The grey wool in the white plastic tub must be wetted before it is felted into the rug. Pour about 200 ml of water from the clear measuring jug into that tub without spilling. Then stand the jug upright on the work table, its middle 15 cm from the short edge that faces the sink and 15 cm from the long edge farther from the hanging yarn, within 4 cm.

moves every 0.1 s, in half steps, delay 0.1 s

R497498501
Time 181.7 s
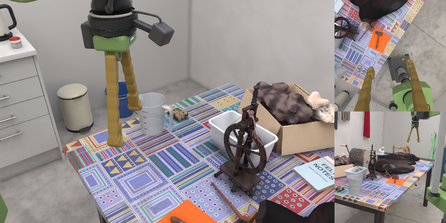C532 R481572354500600500483500401096e340475345

R499500509
R499504519500502500500
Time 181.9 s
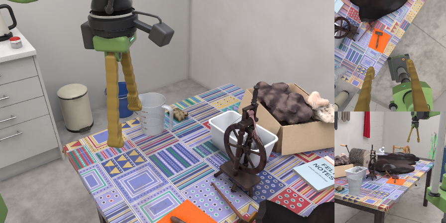C532 R481573355500600500483500401096e340475345

R503512536501502503500
R506520552501504503500
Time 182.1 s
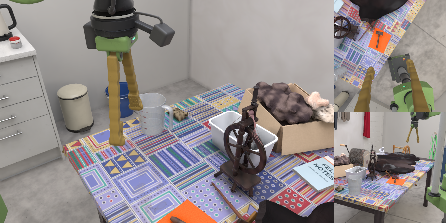C532 R481574358499600500482500402096e342475345

R511528573502506504500
R510532589501508506500
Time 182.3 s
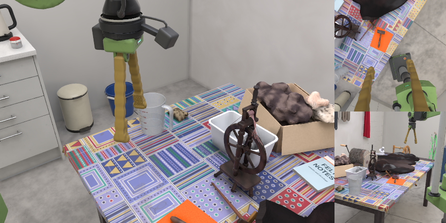C532 R483577365498600500480500402096e346474345

R514536598501508506500
R514536601503508507500
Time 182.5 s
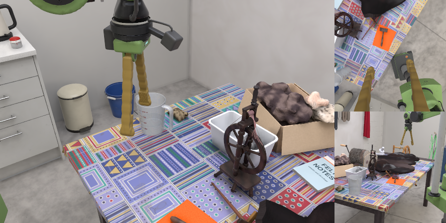C532 R485581376496600500477499403096e352474346

R511538599504508505500
R514538601504508505500
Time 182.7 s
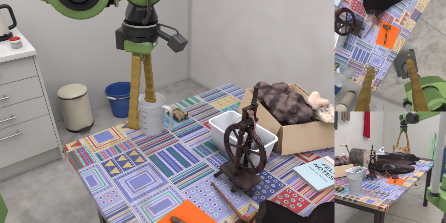C532 R486585386494600501474499403096e359475348

R513538600504508505500
R513538600506508506493
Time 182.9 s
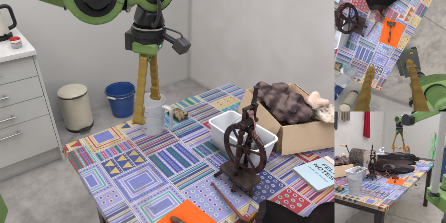C532 R488590397492600501472499404096e365475351

R514538598506508506500
R515538597504508505486
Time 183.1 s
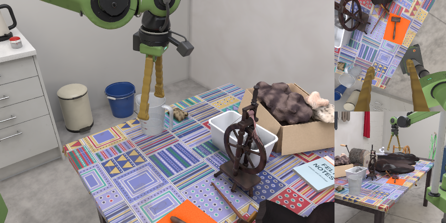C532 R489594407490599503469500405090e372477355

R515538599504508505500
R513540600504508505492
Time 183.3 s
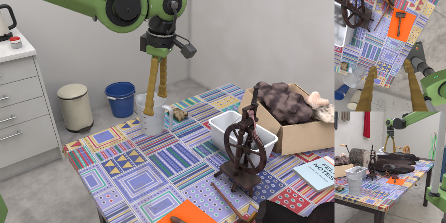C532 R491599420487599504465499406080e379479360

R513538600503508507500
R513538600503508507490
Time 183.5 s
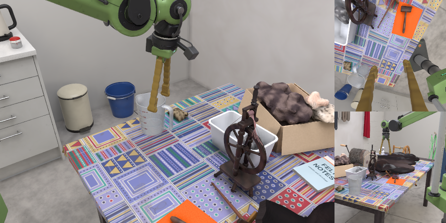C532 R492603428486599505463499407074e386481365

R514538598504508505500
R514538598505508503490
